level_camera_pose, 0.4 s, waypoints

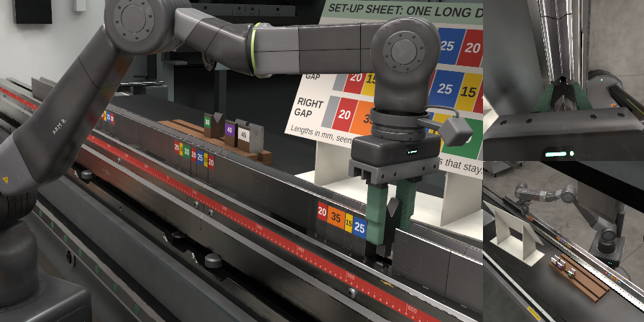R 192 273 723, 0 100 0, -82 0 -57, 36. Base. Camera 339, 1 25 97, 100 -3 0
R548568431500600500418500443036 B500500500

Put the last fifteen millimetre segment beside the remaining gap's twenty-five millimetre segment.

R548568431500600500417500444000
